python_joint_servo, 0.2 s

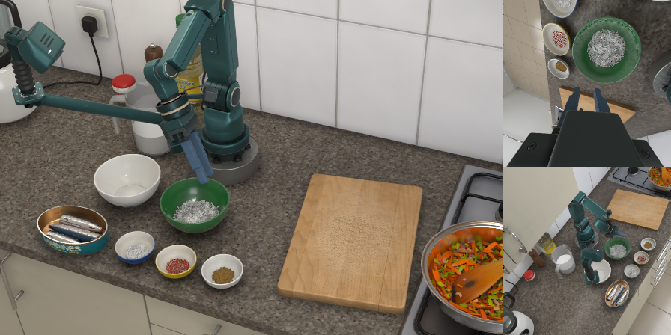R joints 48 -7 121 31 61 60, 188 -104 1052, 42 20 -89, -80 54 -26, 26. Camera 1450 -423 2128, -73 24 -64, 35 93 -5
arm.servo_j([0.830, -0.125, 2.112, 0.533, 1.069, 1.040])
arm.gripper.move(0.026)

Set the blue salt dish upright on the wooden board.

arm.servo_j([0.856, -0.063, 2.103, 0.399, 0.931, 0.927])
